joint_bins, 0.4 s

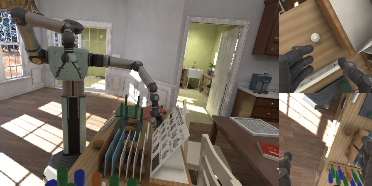R joints 139 5 -104 103 -68 45 101, 407 52 508, 0 0 -100, 0 100 0, 126, tips 0 -75 145, 23 74 147, 0 74 147, -23 74 147. L joints 90 80 -123 71 -41 6 -148, 477 698 133, 28 10 -95, 57 -81 8, 46, tips 0 33 145, 23 -31 146, 0 -31 147, -23 -31 147. Torso joints 796. Base. Camera 1508 234 709, -93 26 -27, 25 96 9

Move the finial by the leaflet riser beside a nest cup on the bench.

128 128 128 129 128 128 128 255 128 128 128 128 128 128 128 128 128 128 128 128 87 102 118 81 189 150 103 92 128 128 128 128 128 128 128 128 128 128 128 128 128 128 128 128
